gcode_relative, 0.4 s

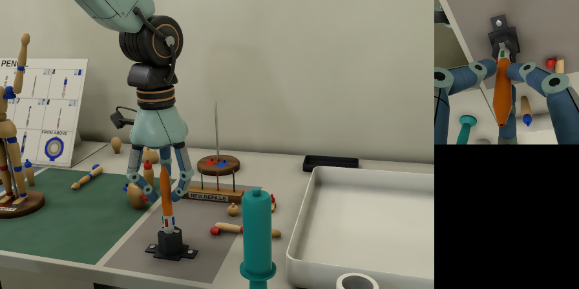R 352 -66 877, 0 0 -100, 88 -47 0, 17, tips 0 -20 146, 8 5 147, -16 11 147. Base. Camera -174 -542 1202, 78 54 -33, 56 -83 -4

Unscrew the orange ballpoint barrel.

G91 G1 X0.3 Y0.1 Z0.1 A0.0 B-0.1 C5.8 S7.3
M100 (thumb) 0.0 23.2 -12.2
M100 (index) -25.9 -16.0 -23.5
M100 (middle) 29.2 -17.3 -20.7
